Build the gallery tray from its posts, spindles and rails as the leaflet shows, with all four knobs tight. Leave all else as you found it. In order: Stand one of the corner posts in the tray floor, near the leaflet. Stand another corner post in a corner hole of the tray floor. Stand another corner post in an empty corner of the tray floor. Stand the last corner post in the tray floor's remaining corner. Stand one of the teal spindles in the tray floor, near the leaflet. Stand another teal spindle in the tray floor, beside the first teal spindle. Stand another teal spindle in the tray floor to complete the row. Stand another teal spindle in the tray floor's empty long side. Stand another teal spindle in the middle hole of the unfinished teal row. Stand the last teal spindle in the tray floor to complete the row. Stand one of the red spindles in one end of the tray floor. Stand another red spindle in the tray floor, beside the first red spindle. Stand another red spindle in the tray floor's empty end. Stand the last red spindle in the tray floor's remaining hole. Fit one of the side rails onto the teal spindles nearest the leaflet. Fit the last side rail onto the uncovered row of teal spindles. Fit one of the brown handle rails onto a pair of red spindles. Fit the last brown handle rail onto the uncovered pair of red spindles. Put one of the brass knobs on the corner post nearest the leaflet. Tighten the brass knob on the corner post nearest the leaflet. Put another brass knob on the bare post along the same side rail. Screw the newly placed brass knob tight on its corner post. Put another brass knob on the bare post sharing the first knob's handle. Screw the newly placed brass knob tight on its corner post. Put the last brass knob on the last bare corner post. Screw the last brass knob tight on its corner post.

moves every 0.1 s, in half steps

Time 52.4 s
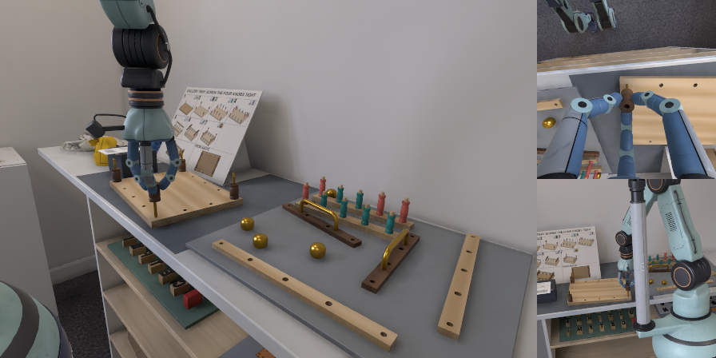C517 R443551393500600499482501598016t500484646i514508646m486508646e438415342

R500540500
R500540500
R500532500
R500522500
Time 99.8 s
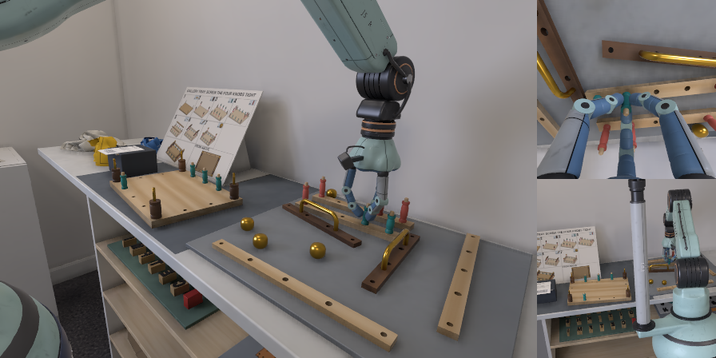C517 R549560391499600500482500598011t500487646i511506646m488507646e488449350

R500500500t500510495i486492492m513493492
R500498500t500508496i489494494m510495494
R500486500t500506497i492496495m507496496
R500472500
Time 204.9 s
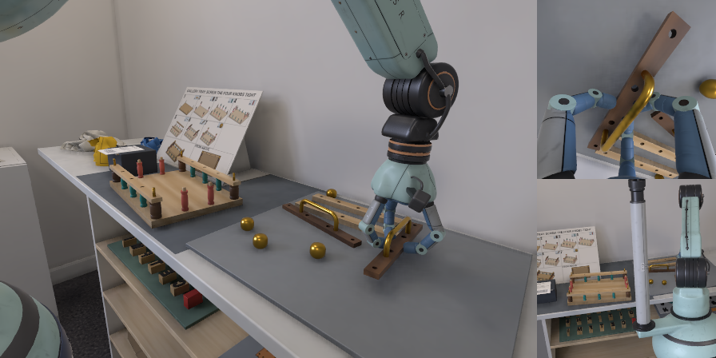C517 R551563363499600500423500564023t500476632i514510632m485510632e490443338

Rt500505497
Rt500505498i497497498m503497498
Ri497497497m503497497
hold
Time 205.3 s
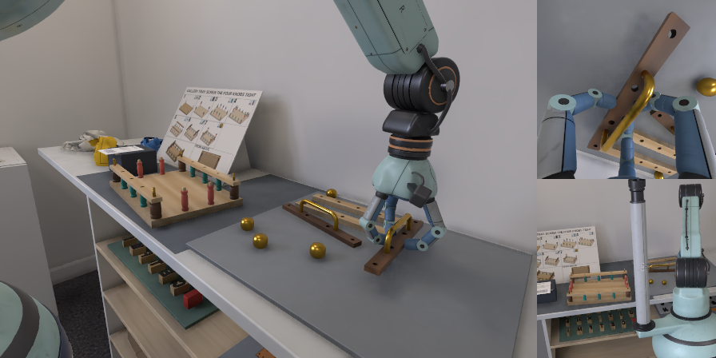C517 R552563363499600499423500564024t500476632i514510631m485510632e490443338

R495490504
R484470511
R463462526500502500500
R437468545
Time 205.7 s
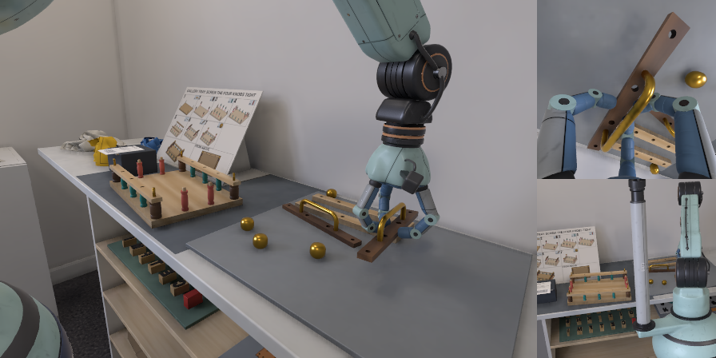C517 R548558366499600500424500565023t500476632i514510631m486510631e486439338

R420478557500502500500
R415486561500504500500t500506497i497496498m503496498
R415490561
R414490562501502503500
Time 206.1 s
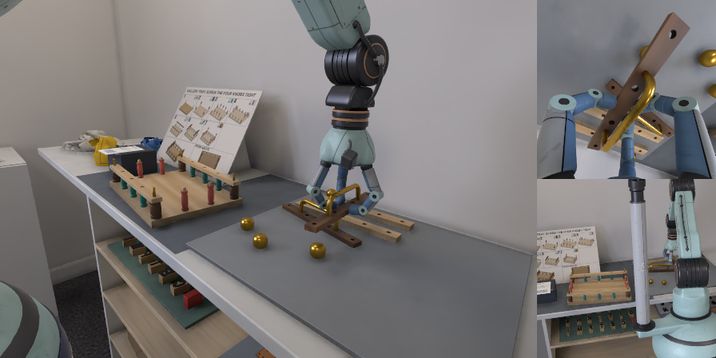C517 R530554379500600499425501566022t500477632i513510631m487510631e476432343

R414490562501504503500i498496498m502496498
R414490562
R414490560502502501500t500505498i499497499m501497499
R415490561502504501500
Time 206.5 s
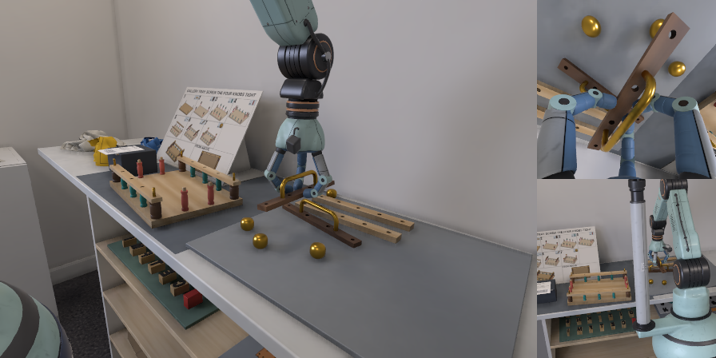C517 R511552393500600500427500568022t500477632i513510631m487510631e467428347

R414490562t500504498
R414490562501502503500i500497499m500497499
R413490561501502503500
R415490561502504501500
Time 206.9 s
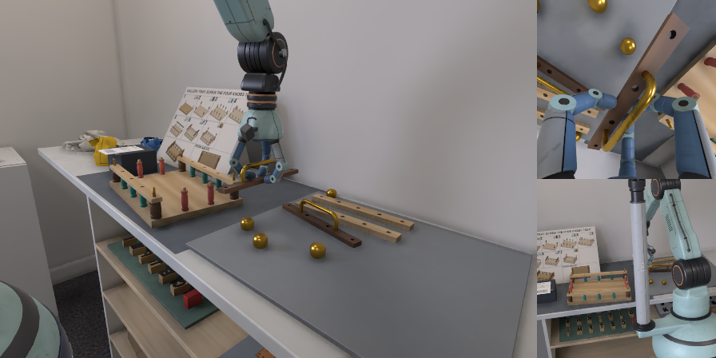C517 R492550407499600500428500570022t500477633i513511631m487511631e458427352

R415490561
R415490561502502501500
R415490561501504503500i501497499
R414490562m499498499
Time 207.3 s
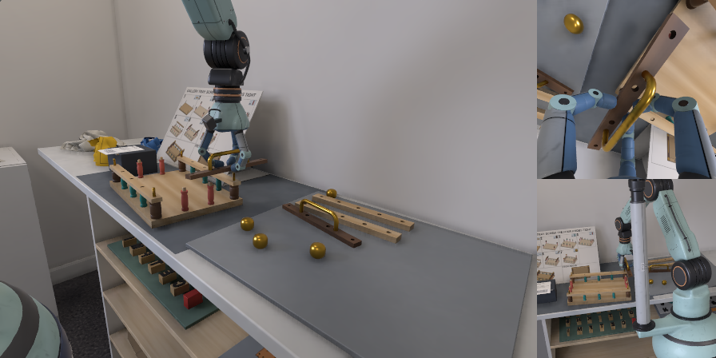C517 R474547421499600500430500572022t500477633i513511631m487511631e450428358

R414490562502502501500
R415490561502502501500i500497499
R415490561502504501500m501497499
R414490562i499496499
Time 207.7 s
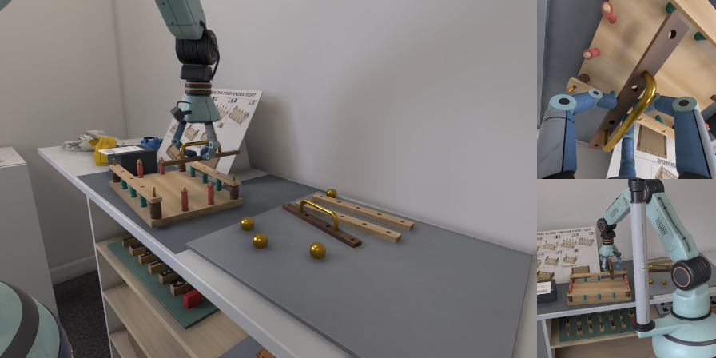C517 R455545434500600500432500573023t500477632i513511631m486511631e443430364

R414490562501502503500t500505497i498496498m502496498
R415492561501504503500t500505498
R415490561
R414490562502502501500
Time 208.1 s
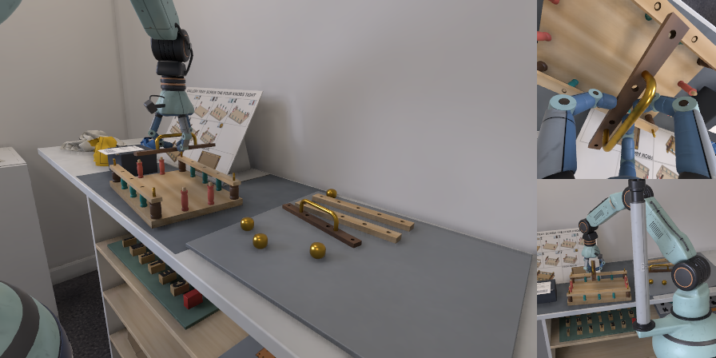C517 R436543448499600500434499575023t500477632i513511631m486511631e434436372

R415492561502502501500
R414494562500504500500
R423504556t500504498i499497499m501497499
R438522544502502501500
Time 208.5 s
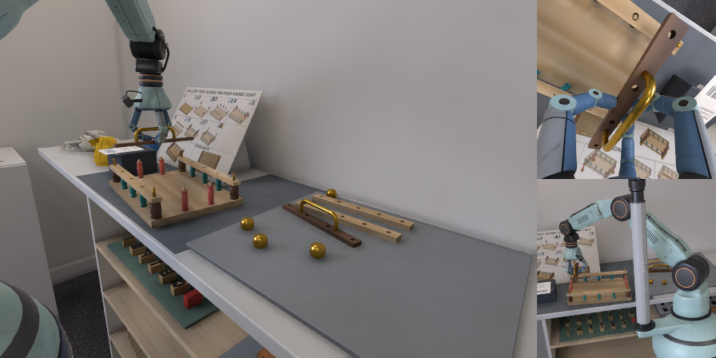C517 R418543461499600500435500576022t500477633i513511631m486511631e425446380

R460534530
R483534513
R495524504i500497499
Rm500497499
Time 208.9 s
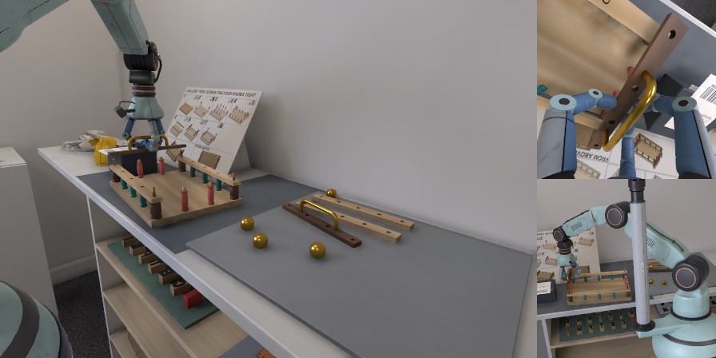C517 R413549465499600500436499577022t500477633i513511631m486511631e422452384

hold
hold
hold
hold
R501504498502500504500
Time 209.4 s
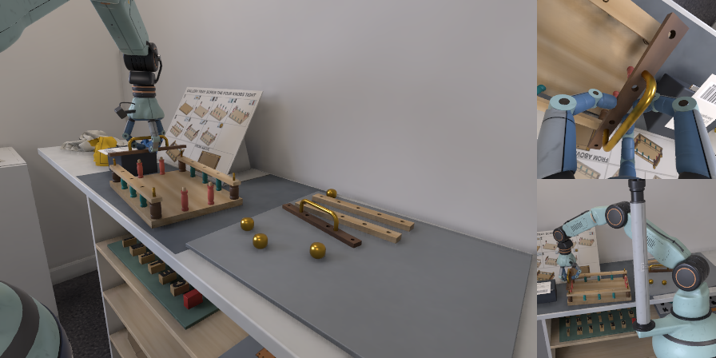C517 R413549465499600501436499577023t500477633i513511631m486511631e422452384

R501506498504500505500
R501508498
R500508500
R500510500
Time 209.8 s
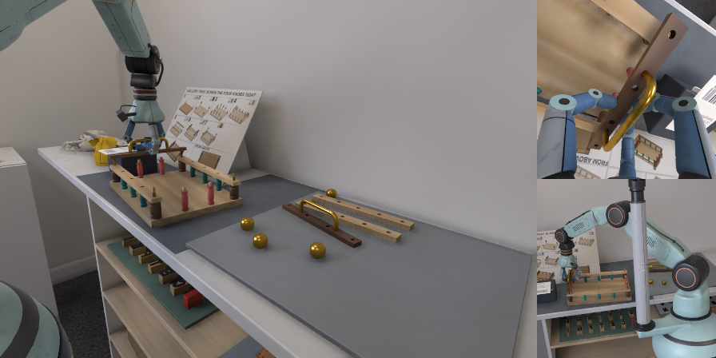C517 R413551465497600503436496577023t500477633i513511631m486511631e423452384

R502508501
hold
hold
R500500500
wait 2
R500504500
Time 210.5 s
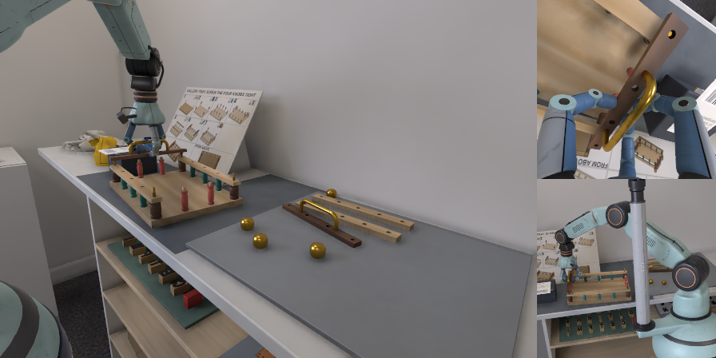C517 R413552465497600503436496577023t500477633i513511631m486511631e423452384

R498508499502500501500
R500508500
R499504502
hold
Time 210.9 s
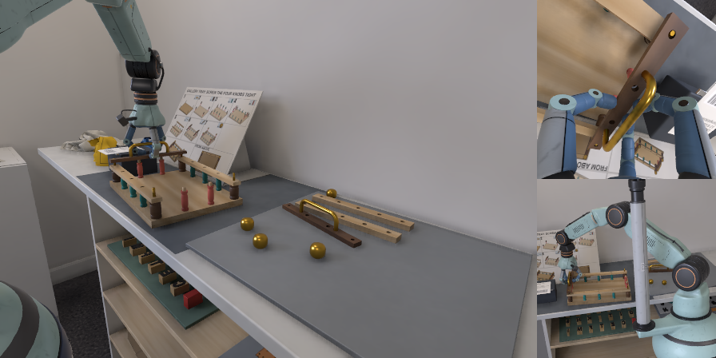C517 R413554465496600503436495576023t500477633i513511631m486511631e423452384

R498502499
R499502497
R502502497
R503500499
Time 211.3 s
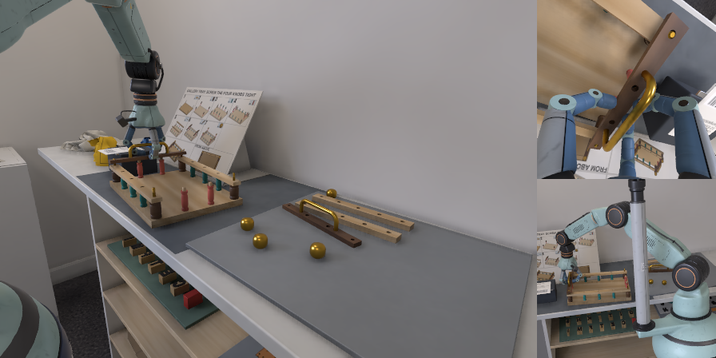C517 R413554465496600503436495576023t500477633i513511631m486511631e423452384

R503500502
R501502503
hold
R497502501
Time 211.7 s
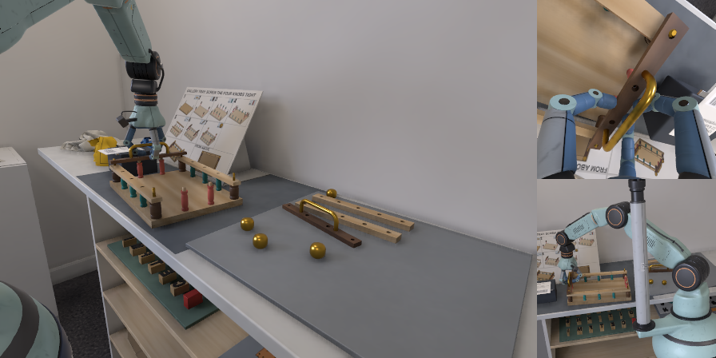C517 R413554465496600503436495576023t500477633i513511631m486511631e423453385

R497502498
R499502497
R501502498
R503502499
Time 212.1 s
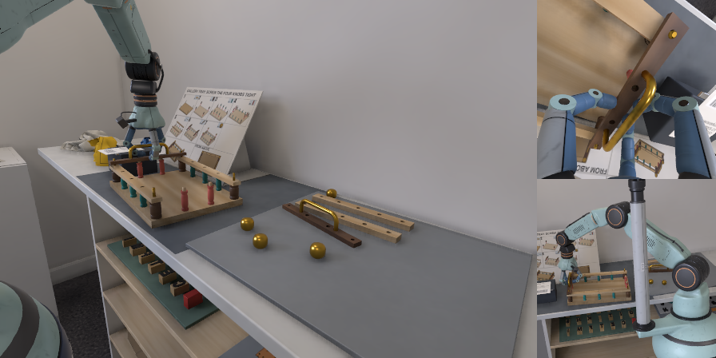C517 R413555465496600503436495576023t500477633i513511631m486511631e423453385

R503500502
hold
R500500500
hold
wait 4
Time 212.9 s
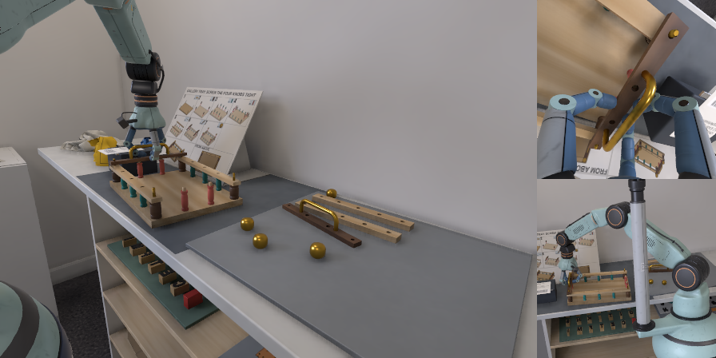C517 R413555465496600503436495576023t500477633i514511631m486511631e423453385

R500504500501500503500
R500508500504500505500
hold
hold
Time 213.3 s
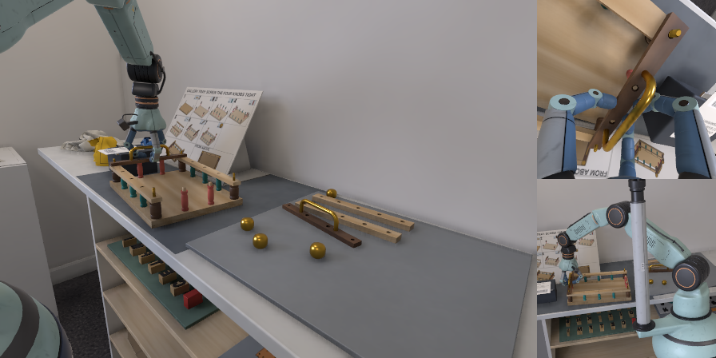C517 R413556465494600505436492576023t500477633i514511631m486511631e424452384

Rm501497499
Ri499497499
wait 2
Rt500502499i500498499m500498499
Rt500500501i500499500m501500500
Rt500498500i502501500m498501500
Rt500496500i504502500m496502500
